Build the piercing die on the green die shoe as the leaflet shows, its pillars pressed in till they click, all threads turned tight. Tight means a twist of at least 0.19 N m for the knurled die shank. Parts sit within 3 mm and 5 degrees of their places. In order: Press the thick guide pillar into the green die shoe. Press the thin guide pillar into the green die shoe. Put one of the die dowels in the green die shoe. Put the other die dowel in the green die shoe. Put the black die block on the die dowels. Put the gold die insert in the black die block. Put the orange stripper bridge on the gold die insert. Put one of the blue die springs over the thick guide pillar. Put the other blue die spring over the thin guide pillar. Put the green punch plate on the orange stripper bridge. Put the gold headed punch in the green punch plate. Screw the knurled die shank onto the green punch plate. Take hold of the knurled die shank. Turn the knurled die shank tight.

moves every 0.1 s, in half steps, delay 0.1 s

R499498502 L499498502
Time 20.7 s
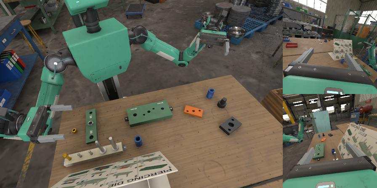C548 R429607317598516512513498401110e344677349 L572592388470507405405493530110e568667485

R499494502 L499494502
R499486502e500486500 L498484503e501486498
R497472501e502472501 L496470502e498472499
R496458502e502460501 L496458502e498460499
R498448503e501452496 L499450502e504452498
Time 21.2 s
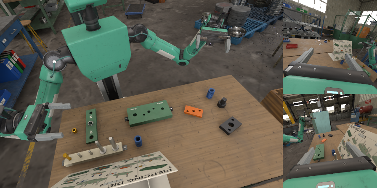C548 R429602317598516512513498401110e344672349 L571586388470507405405493530110e569662485

R499446502e500450493 L499446502e507448497
R499452502e502456497 L499450502e504454498
R499458502e503460499 L499456502e501458498
R499458502e502460501 L499458502e500460500
R499458502e500458500 L498458503e498458499
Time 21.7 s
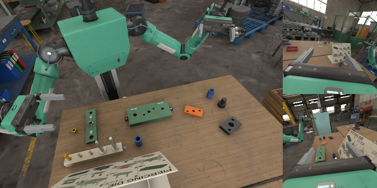C548 R430589317598516512513499401110e344659348 L572574388470507405405493530110e570649485

R496456502e501456498 L496454502e501458498
R496456502e501458498 L496456502e501458498
R499456502e503458499 L499458502e501458498
R499458502e502458501 L499458502e498460499
R499458502e502458501 L499456502e499458497
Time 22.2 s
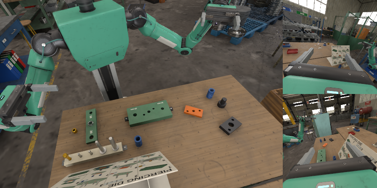C548 R429578317598516512513498401110e344648348 L572562388470507405405493530110e569638485

R498462503e502462504 L498460503e496462499
R498472503e502470508 L498472503e493472500
Le494486501
hold
hold
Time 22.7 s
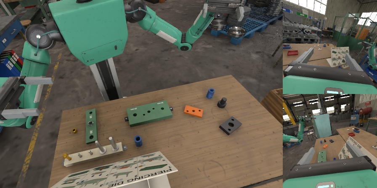C548 R429573318598516512513499401110e344642349 L572557389470507405405493530110e568632485

hold
hold
hold
B496500491
B489501476
B480503458
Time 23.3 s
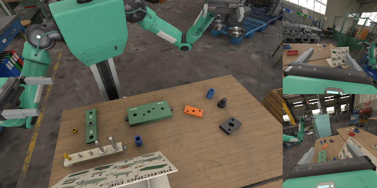C548 R427573318598516510511499401110e339642354 L571557386468507406405493532110e568632482

L491492506 B474504445
B471505438
B470505436
B473505441
B478503453
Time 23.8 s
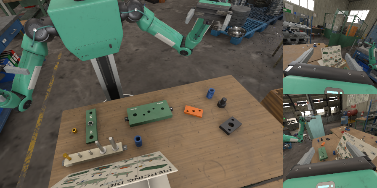C548 R389573337598516488488498401110e314642388 L544557371447507415415493552110e565632465

B486502470
B495501487
hold
hold
R499498502
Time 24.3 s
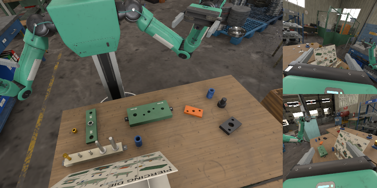C548 R382573341597516482482499402110e309642398 L539557366443507418418493557110e564632460

hold
hold
hold
hold
L488508492503500497460
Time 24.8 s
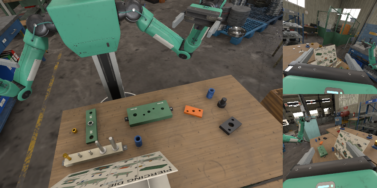C548 R382573342597516482482498402110e309642398 L538557367443507418418493557110e564632460

L473520486508500494460
L459532476513502491460
L449540467516502488472
L439550458521502485500
L431558456523502484500e509476469
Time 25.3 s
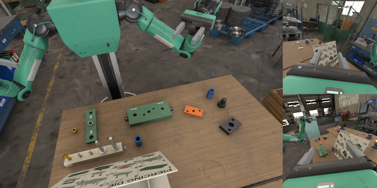C548 R382573342597516482482498402110e309642398 L527566359443522421418493557046e567628458

L428564455524502482500e504478457
L425564456524502482500e499478446
L427564457526502480500e493476436
L429564457527502478500e486480425
L428564459529502479500
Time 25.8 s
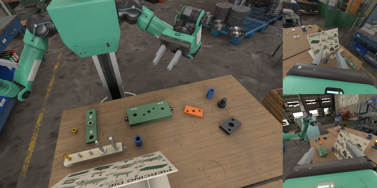C548 R382572342597516482482498402110e309642398 L510582348447547429418494557046e566622444

L428564461529504479500
L430562461529504477500
R499498504 L431560464527502477500
L435556467527502477500
L438552470529504477500
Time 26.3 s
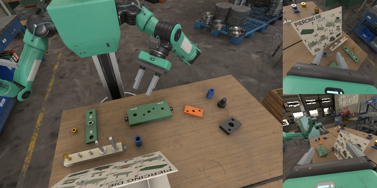C548 R381573342597516482482498402110e309642397 L489601336459575449419496558046e557617422

L439548472529504477500
L441544473527502477500
L443540474527502477500
L446536477527502477500e447450431
L448534477527504477500e456430436
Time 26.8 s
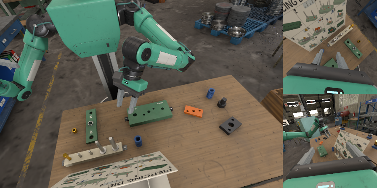C548 R381573342597516482482499402110e309642398 L475612328474592470420497559046e542609402

L450532478527504477500e451422436
L452536478527502477500e444426441
L455540477525502478500e438434447
L466548482520502481500e441466460
L474554489515502485500
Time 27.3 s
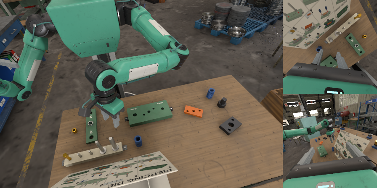C548 R381573342597516482482499402110e309642398 L462623321495600495421499561046e528592387

L487544496
L498528499502500499500
L501514502
L501508504
hold
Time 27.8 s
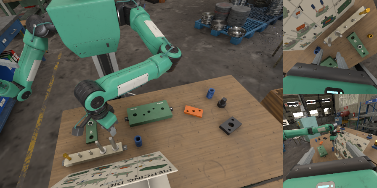C548 R381573342597516482482498402110e309642397 L459632320500600500421500561046e524594386

hold
hold
L501498502
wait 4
L503496505
hold
hold
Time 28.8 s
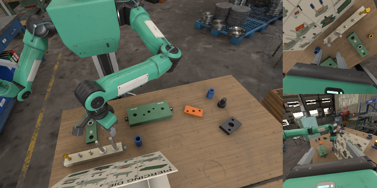C548 R381573342597516482482499402110e309642397 L459632320500600500421500561046e524594386

hold
L501512498
L498530493
L498546491499500498500
L499554489
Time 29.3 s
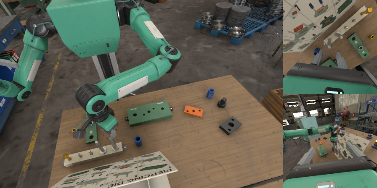C548 R381573342597516482482499402110e309642397 L459639318501600500421501561046e523596386

L500556494
L501556498
L502554501
L501552502
L501552502
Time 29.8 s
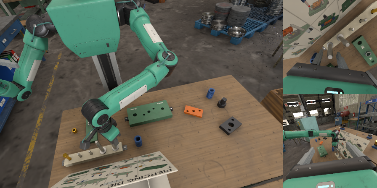C548 R381573342597516482482499402110e309642397 L459653317501600500421501561046e521603387

L501550502
L501542502
L501530502
L501516504
L501504502
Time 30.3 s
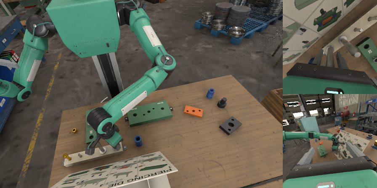C548 R381573342597516482482499402110e309642397 L459663318501600500421501561046e520607388

hold
L501498502
L501498502500500500460
L501498502500500500460
L501498502500500500460
L501498502499500502480
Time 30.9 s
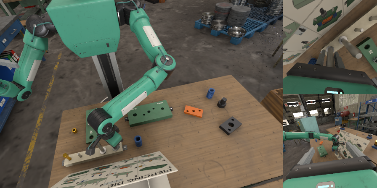C548 R381573342597516482482499402110e309642397 L459663317501600500421501561020e520607388

L501494502
L501482502
L503464505
L508450517500498500500
L517446534500494500500
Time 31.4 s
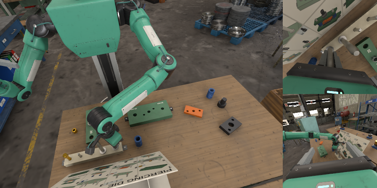C548 R381573341597516482482499402110e309642397 L459659318500600500421501561020e522605388

L532458563500488500500
L546476588500482500500
L552490602502478501500
L552494604502476501500e574524561
L550496603502478501500
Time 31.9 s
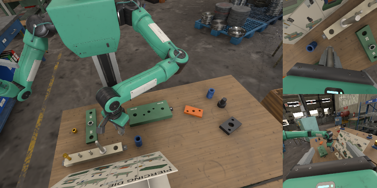C548 R381573342597516482482498402110e309642397 L469652337500600499413500549019e541607400

L549498599502480501500
L543502589502480501500
L538506577500482500500
L528512556500488500500
L517514534502494501500
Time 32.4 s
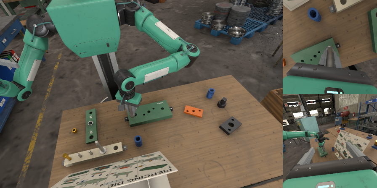C548 R381572342597516482482498402110e309642398 L481653361500600499405500532019e556610416

L506510516
L501502504500498500500
hold
hold
hold
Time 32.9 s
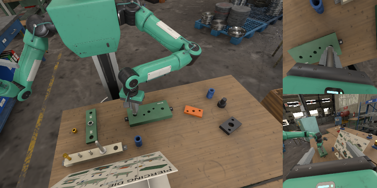C548 R381573342597516482482499402110e309642397 L481655363500600500405500531019e556611417

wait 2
L497504503
L496512507501500498500
L496518507
L497518503
L499518502
